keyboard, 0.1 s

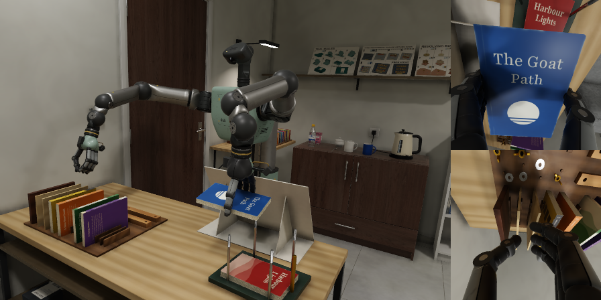R -610 384 1325, -17 90 -40, 94 3 -34, 15, tips 0 -17 145, 23 15 147, 0 15 147, -23 15 146. L 49 350 921, -2 99 14, -43 12 -90, 125, tips 0 71 146, 23 -72 147, 0 -72 147, -23 -72 147. Base. Camera 592, 1 21 98, 100 -4 0

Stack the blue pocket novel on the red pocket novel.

R> a6 f14 s4 e2 l1 L> d19 f7 s15 k2 e2 x14
